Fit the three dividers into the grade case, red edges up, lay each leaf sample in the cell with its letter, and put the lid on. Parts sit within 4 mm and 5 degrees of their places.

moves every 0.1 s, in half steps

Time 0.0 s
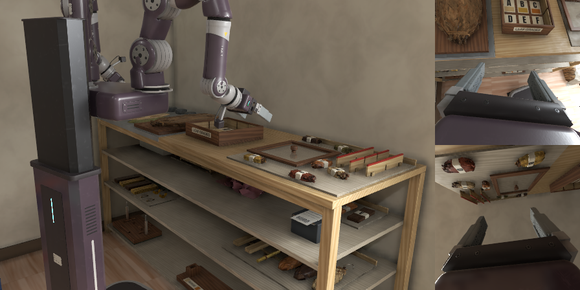C515 R535560567562550561429501571094e496462533 L407559682562573528541500409094e372450649

R500498500
B501497497
B503491488
L500498500 B506481476
B510471464
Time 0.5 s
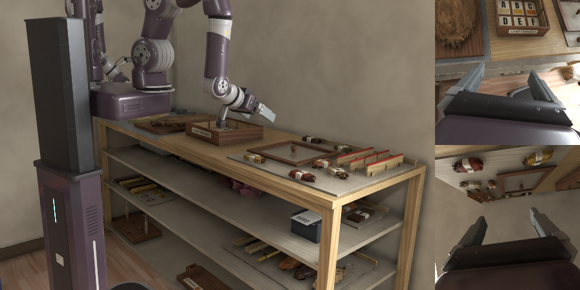C515 R538559560565550558433501574094e498462528 L416559680564573525537499407094e378450649

B512462453
B514454442
R503502497 B516447434
B517442427
L500498497 B518438422
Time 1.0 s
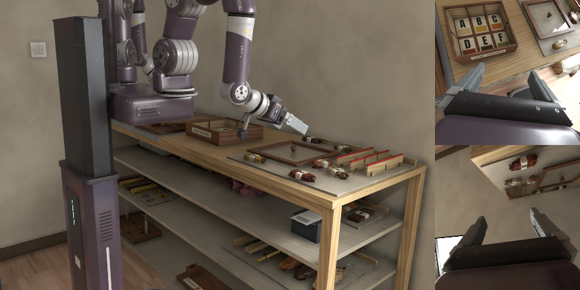C515 R558560518576550542451501587094e510462499 L466559663567573510515499401094e418450642

B518435419
B519434418
B518435419
B518438422
B517442427
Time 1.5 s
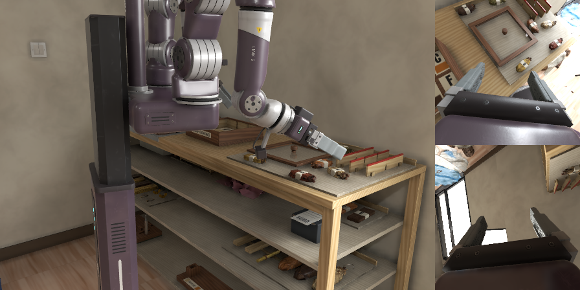C515 R567560461585550519478501598094e515462456 L521559626567573490486500401094e469450620

B516447434
B513455443
B511463453
B509471464
B506481475
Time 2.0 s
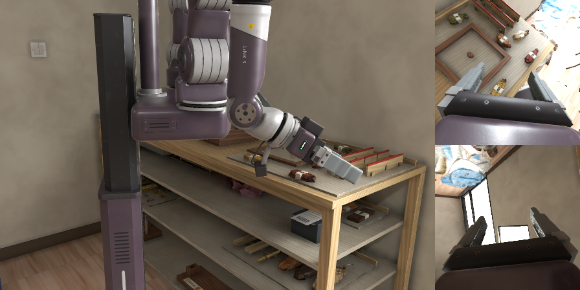C515 R564560425587550504495501600094e512462428 L547559596565573479469500405094e498450597

B503491488
hold
hold
hold
hold
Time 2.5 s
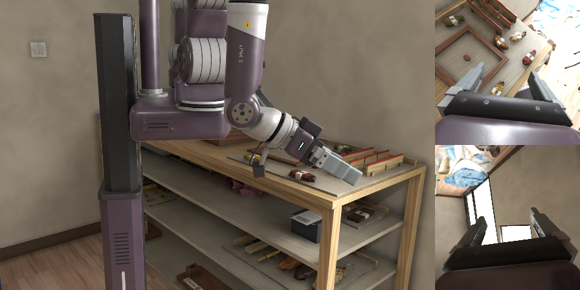C515 R563560424587550503496501600094e511462425 L549559595564573478468499405094e501450595

hold
L510500498502498501497
L518502500502494504490
L534504503502490510500
L550506504502486513488
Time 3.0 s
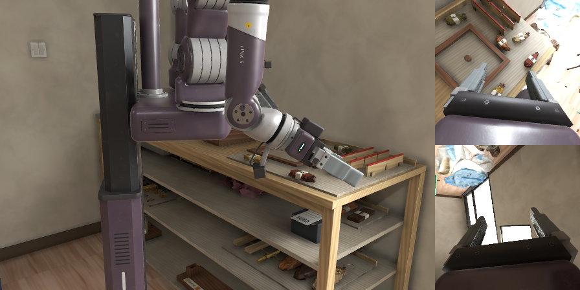C515 R564560424587550503496501600094e512462425 L554560595562577482473499404073e503450592

L570508503505480515500
L585508500505474518488
L595508498504470520500
L600508498503470518489
L603508500501470514500
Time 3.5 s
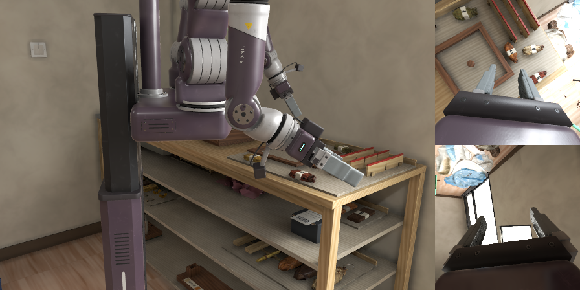C515 R564560423587550503497501600094e512462425 L577563594550586497496499400049e517451584

L605508502501468508492
L606506500500468506500
L608506499502468501494
L608504501502470494500
L609502503502470489500
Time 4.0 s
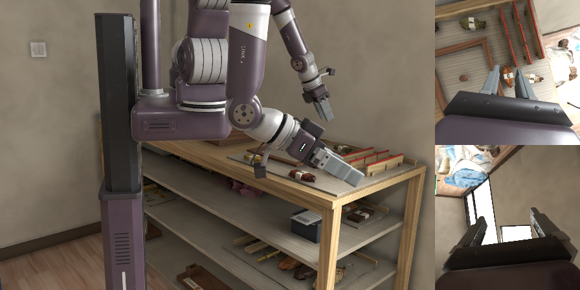C515 R564560423587550503496501600094e512462425 L604566594547588511524500403035e535458580

L606498503505470483500
L602498505507472480497
L597496505510474477500
L594498505512474474500
L590498504514474472500
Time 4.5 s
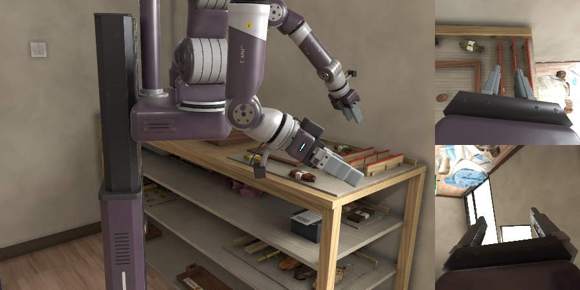C515 R564560423587550503497501600094e511462425 L630567595556577530547501411032e543477573

L584498504515476471500
L573504505515480473500
L560510505514482478500
L544518504510486482500
L531520504508492488500
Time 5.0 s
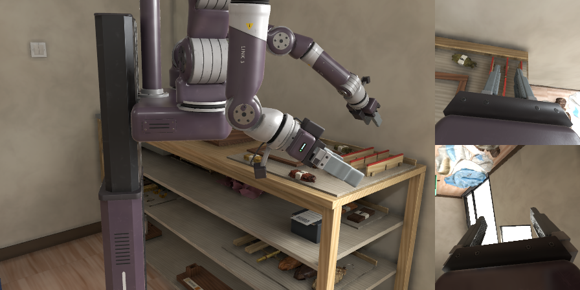C515 R564560423587550503496501600094e511462425 L646571595562563547560500420032e550498567

L517522505504496493500
L507518504
L500514503503500497500
hold
L497502503
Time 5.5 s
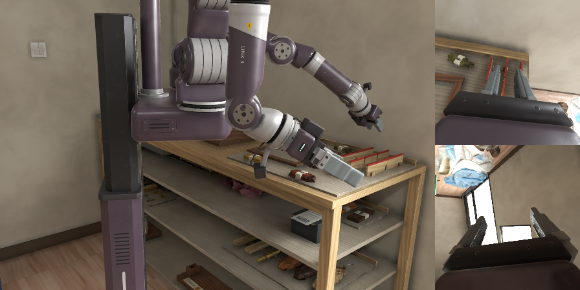C515 R564560423587550503496501600094e511462425 L648574595563560549561500421032e551506567

hold
hold
L499498502
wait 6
L496498502
hold
L496496502
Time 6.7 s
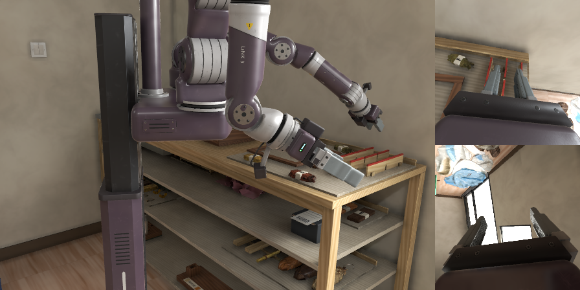C515 R564560423587550503496501600094e511462425 L648574596563560549561500421032e551506567

hold
hold
hold
L496508502
L496518499
L493532496
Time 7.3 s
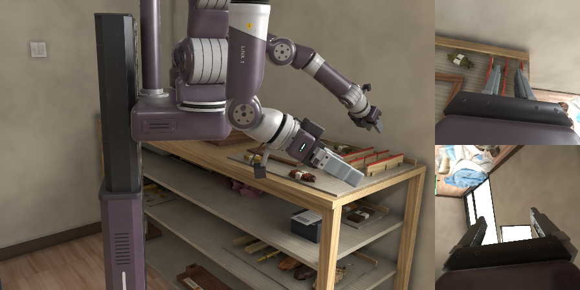C515 R564560423587550503496501600094e511462425 L648576595563560549561500421032e551507567

L492542493500498500500
L491550492
L492546493
L494534498
L496522499
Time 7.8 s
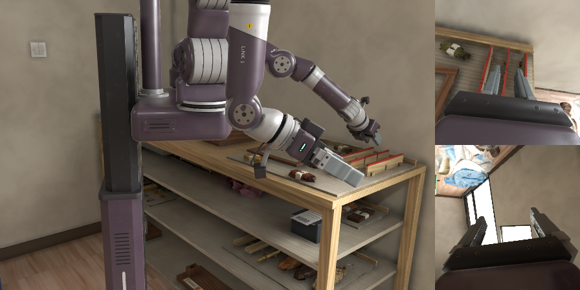C515 R564560423587550503496501600094e511462425 L647587594562560550562501421032e551516565

L496510499
hold
hold
hold
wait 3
L499504502
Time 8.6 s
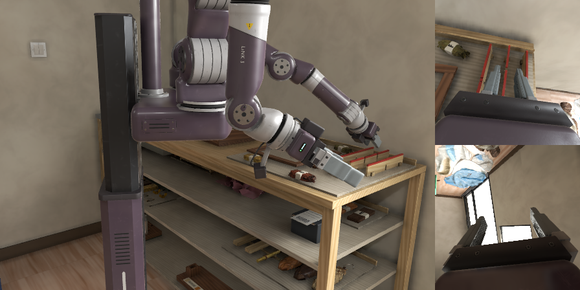C515 R564560423587550503496501600094e511462425 L646589593563560550562501421032e551518565

L499514502
L497526503
L497536503
L499540502
L497536500502500501500
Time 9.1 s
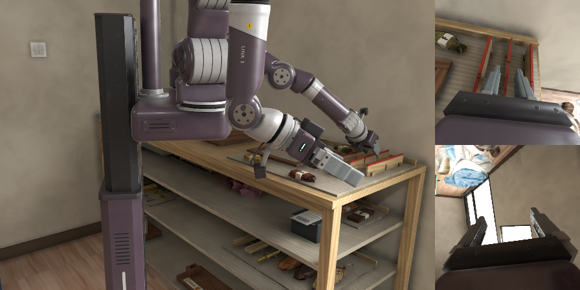C515 R564560423587550503496501600094e511462425 L647597593562560550562501422032e551525565

L497524500
L497514500
L499504502
hold
hold
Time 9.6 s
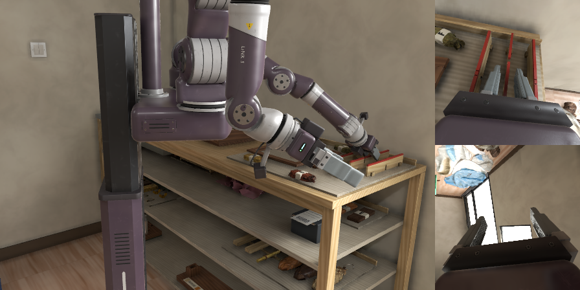C515 R564560423587550503496501600094e511462425 L646600593562560550562502421032e552529565

L499498502500500500468
hold
hold
hold
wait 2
L496490502
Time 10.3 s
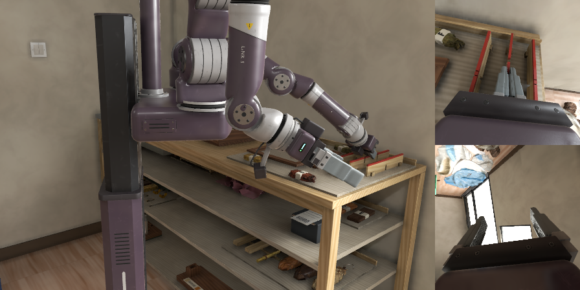C515 R564560423587550503496501600094e511462425 L647600593562560550562502421006e552529565

L496480502
L499462502
L497446503
L496428505
L492418509500498500500
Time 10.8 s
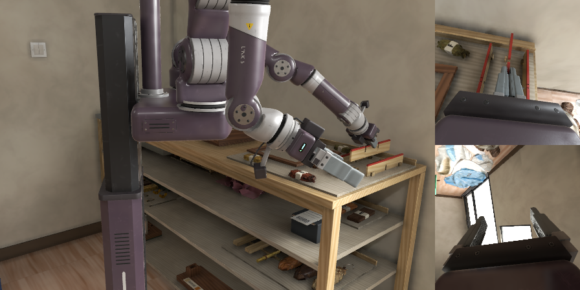C515 R564560423587550503496501600094e511462425 L646588594562560550562502421006e551519565

L484420521500494500500
L473432537500488500500
L461450559500482500500
L450466576500478500500
L441482589499474502500
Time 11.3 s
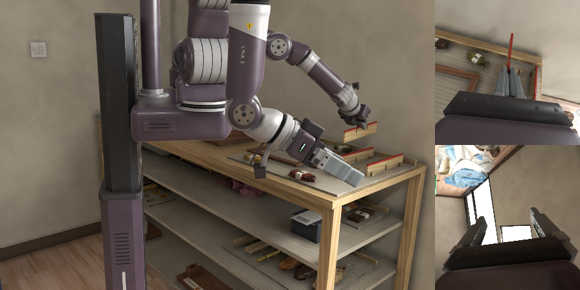C515 R564560423587550503496501600094e511462425 L638574606556560558571501430006e548503569

L434492596500472500500
L430498601500470500500
L429500600500470500500
L429500600500470500500
L427500598500470500500
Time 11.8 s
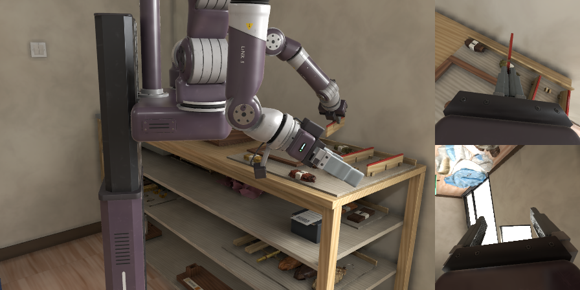C515 R564560423587550503496501600094e511462425 L620574631540560569587501450006e543499578

L426498597500470500500
L423498594502470501500e481498539
L421498593502470501500e481500539
L418498590500470500500e481498539
L416498586500470500500e481496539
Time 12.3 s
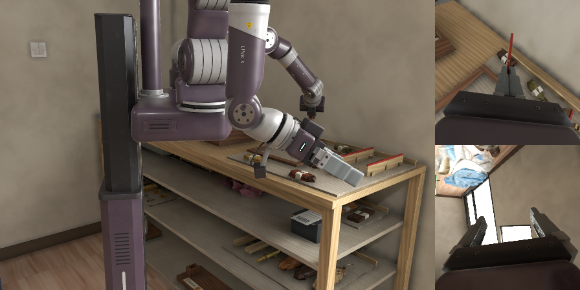C515 R564560424587550503496501600094e511462425 L601574655521560577597501474006e538497589

L415500582500472500500e481498539
L412500579500472500500e478500537
L409498577500472500500
L406498574500472500500
L405498571500472500500
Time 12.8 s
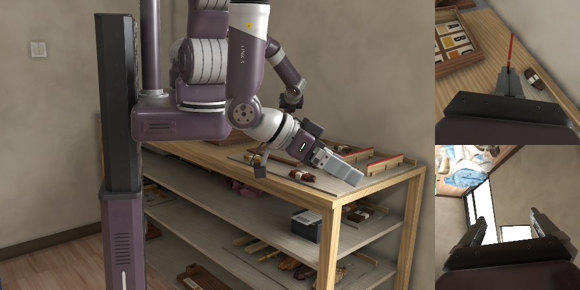C515 R564560424587550503496501600094e511462425 L578575674501561580600500498006e532496599

L405498569502472501500
L402498566502472501500
L399498563500472500500
L399498560500472500500
L398496559500472500500
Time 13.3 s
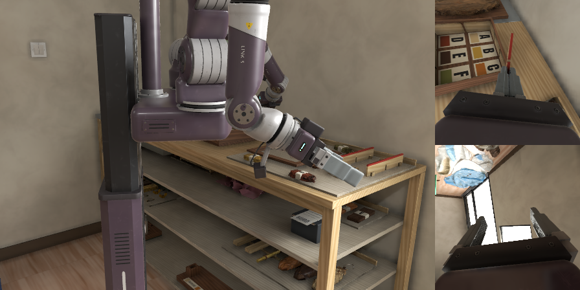C515 R564560424587550503496501600094e511462425 L552575691481561577597501523006e525496608

L397498556500472500500
L399498555500474500500
L399498555502474501500
L399498555502474501500
L399502552500474500500
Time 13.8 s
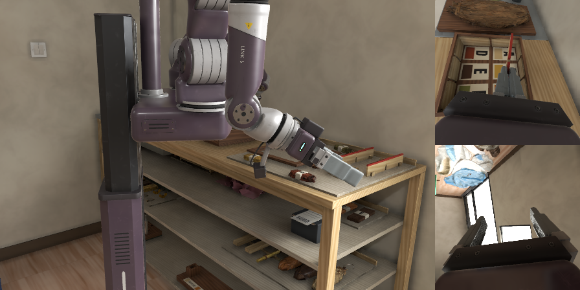C515 R564560424587550503496501600094e511462425 L526575706464561571589501545006e517498618

L408504547500476500500
L422510541501480498500
L441516531503484500500
L460522521502490501500
L478522510500494500500
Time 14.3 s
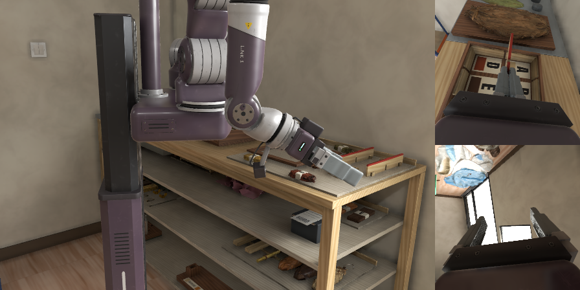C515 R564560424587550503496501600094e511462425 L510579714453561565581501558006e511504626

L492520503
L500512500
L501508498
hold
L498500499
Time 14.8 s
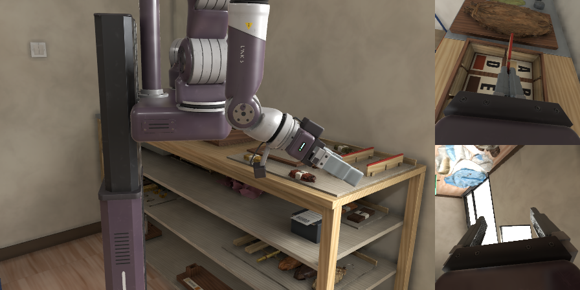C515 R564560424587550503496501600094e511462425 L510582714453561564581500558006e511507627

hold
hold
hold
hold
L500498497
L501498496
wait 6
L497500497
L495504493
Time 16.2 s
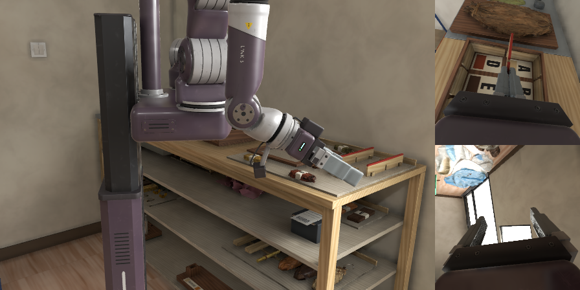C515 R564560424587550503496501600094e511462425 L510582714453561564581500558006e511507627

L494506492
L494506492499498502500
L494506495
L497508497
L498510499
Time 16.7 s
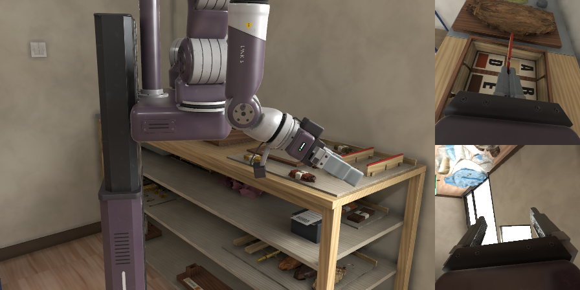C515 R564560424587550503496501600094e511462425 L509585713452561563581501559006e511508627

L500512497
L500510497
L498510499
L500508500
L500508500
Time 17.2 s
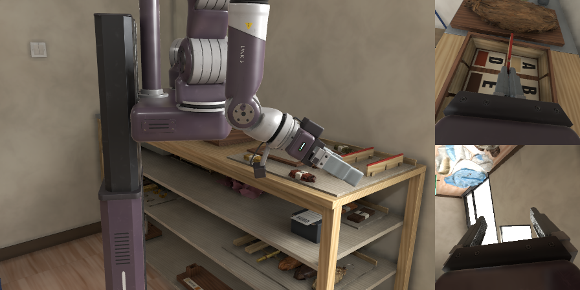C515 R564560424587550503496501600094e511462425 L509588713452561563581501559006e511511627

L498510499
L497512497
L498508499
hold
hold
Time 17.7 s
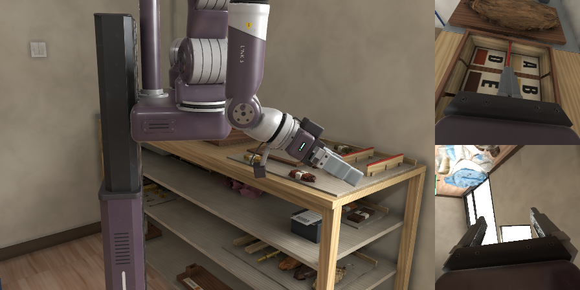C515 R564560424587550503496501600094e511462425 L509590713452561563581501559000e511513628

L498498499500500500520
hold
hold
hold
hold
L501492498
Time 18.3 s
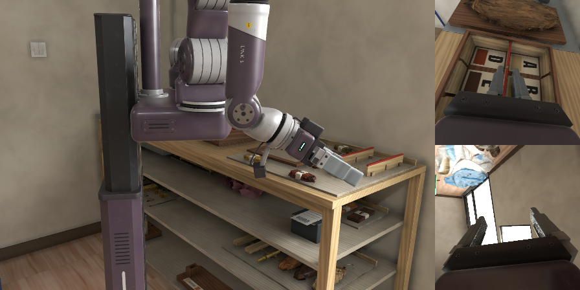C515 R564560424587550503496501600094e511462425 L509590713452561563581502559020e511513628

L503486497
L512480492500504500500
L524476484500508500503
L544474474500512500500
L562476466500518500500
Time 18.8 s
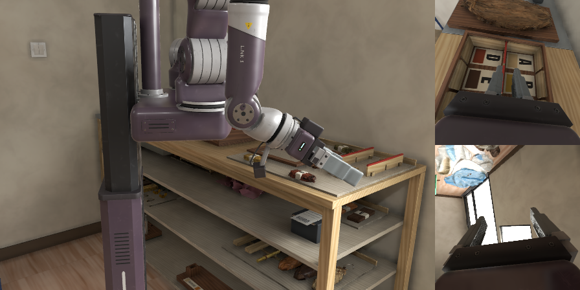C515 R564560424587550502497501600094e511462425 L514586710456561566584501555023e513508625

L579482458500522500500
L590490452500526500500
L597496447500528500500
L598498445500528500504
L600498447500528500500
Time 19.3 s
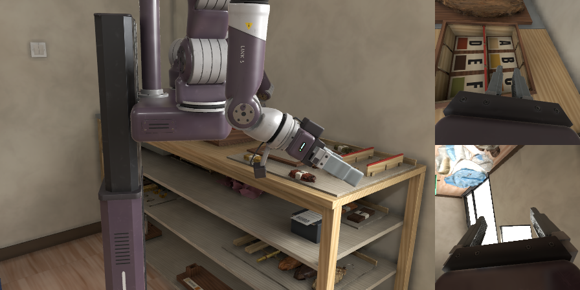C515 R564560424587550502497501600094e512462425 L537583698472560575594502534027e520502615

L601498445500530500500
L598498443498530499500
L597498441498530499500
L597496438500530500500
L595498434500530500503
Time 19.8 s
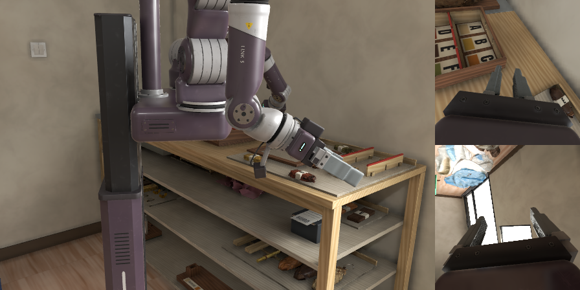C515 R564560424587550503497501600094e512462425 L563583683492560579600502509027e528501605

L592498432500530500500
L589498429498532499504
L586498426498532499500
L584496425501532498500
L583496421501530498500
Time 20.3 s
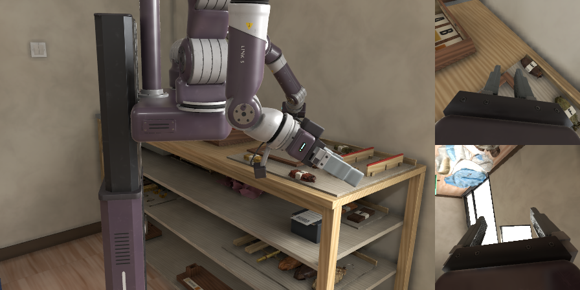C515 R564560424587550503497501600094e512462425 L586583664514560579598502481031e534501595

L578498417498530499500
L575498414498532499500
L572498412500532500500
L569496409500532500500
L565498408498532499500
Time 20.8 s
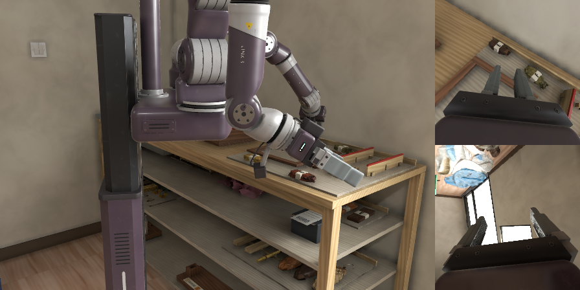C515 R564560424587550503496501600094e511462425 L606582642534560572590502455031e538501585

L563498407498532499500
L562498405500532500500
L563498404500532500500
L560498404498530499500
L557500411498528499500
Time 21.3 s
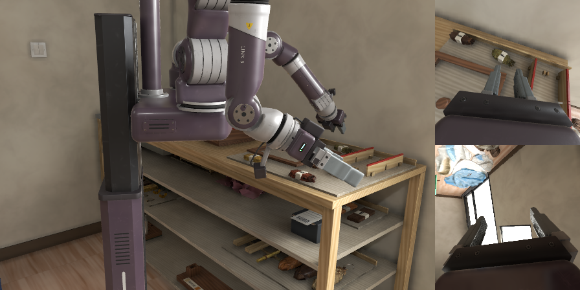C515 R564560423587550503496501600094e511462425 L623582617553560560574502433031e541502575

L550506422498526499500
L538514438500522500500
L527522454500516500500
L517524475498510499500
L506522490
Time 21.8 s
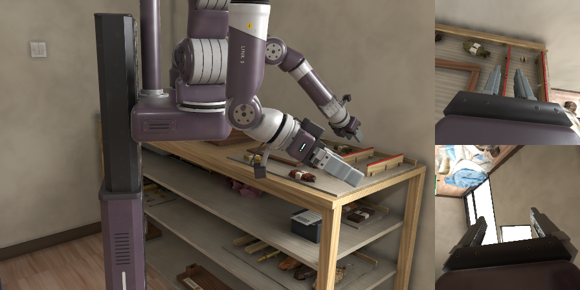C515 R564560423587550503496501600094e511462425 L633587602562560550562502421031e544507570

L500516500
L499510502
hold
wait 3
L497498503
L496498505
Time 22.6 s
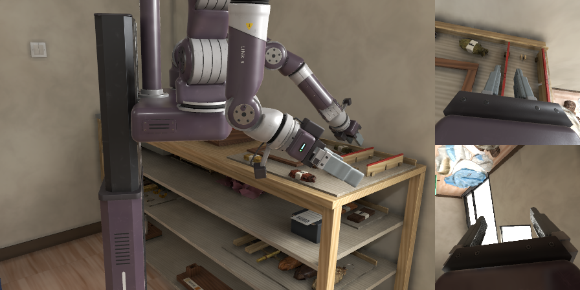C515 R564560423587550503496501600094e511462425 L633589602562560550561501421031e544509570

L495498506
hold
hold
hold
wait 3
L497506500
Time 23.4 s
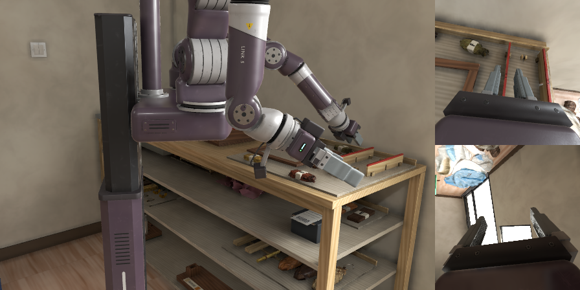C515 R564560423587550503496501600094e511462425 L633589602562560550561501421031e544509570

L497514500
L497524500
L499534502
L499538502
L497536500497500500500
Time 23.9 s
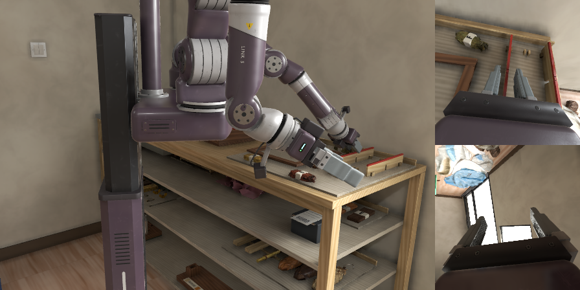C515 R564560423587550503496501600094e511462425 L633597602562560550562501421031e545516570

L497524500
L497514500
L497504500
hold
hold
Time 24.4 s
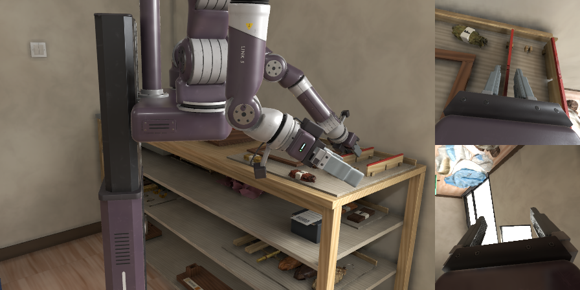C515 R564560423587550503496501600094e511462425 L633600602562561549562501421031e545519570

L499498502500500500469
hold
hold
hold
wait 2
L499492502
